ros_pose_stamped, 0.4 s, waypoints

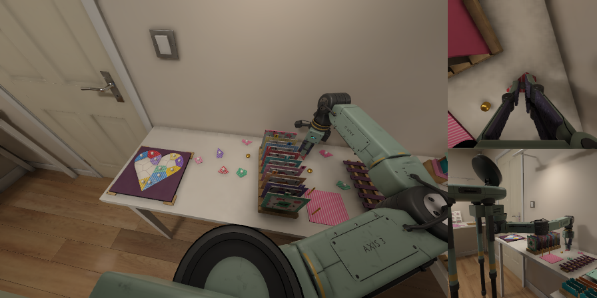R 741 -269 23, 0 0 -100, 91 -42 0, 10. Base. Head 10 48. Camera 234 14 538, 66 12 -74, 17 -98 0
pose: {position: {x: 0.7414, y: -0.2690, z: 0.0234}, orientation: {x: -0.841, y: -0.541, z: -0.003, w: 0.001}}
gripper: {position: 0.0095}
base: {forward: 0.0000, left: 0.0000, turn_left: 0.000}
head: {pan: 0.175, tilt: 0.836}

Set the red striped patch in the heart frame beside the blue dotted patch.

pose: {position: {x: 0.7401, y: -0.2634, z: 0.1711}, orientation: {x: -0.844, y: -0.537, z: -0.001, w: 0.001}}
gripper: {position: 0.0058}
